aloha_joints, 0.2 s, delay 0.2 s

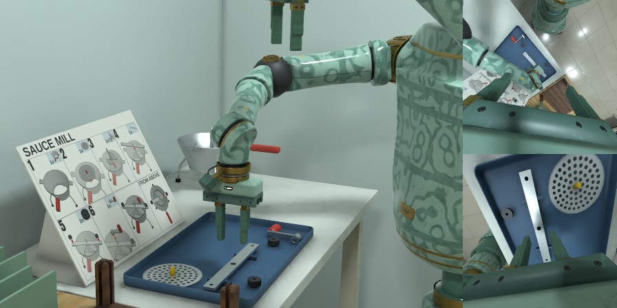R joints 89 13 -103 77 -118 89 -17, 505 -48 81, 0 0 -100, 82 -58 0, 38. L joints 139 1 -100 68 -88 122 -156, 410 -34 472, 0 0 -100, 0 100 0, 110. Torso joints 383. Base. Camera 841 1307 612, -23 -94 -25, -97 23 1
[2.425, 0.009, -1.746, 1.183, -1.540, 2.137, -2.715, 1.00, 1.558, 0.232, -1.797, 1.339, -2.068, 1.561, -0.289, 0.34, 0.383, 0.000, 0.000, 0.000]

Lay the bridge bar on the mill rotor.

[2.425, 0.009, -1.746, 1.184, -1.540, 2.137, -2.714, 1.00, 1.538, 0.227, -1.801, 1.327, -2.076, 1.540, -0.284, 0.34, 0.383, 0.000, 0.000, 0.000]
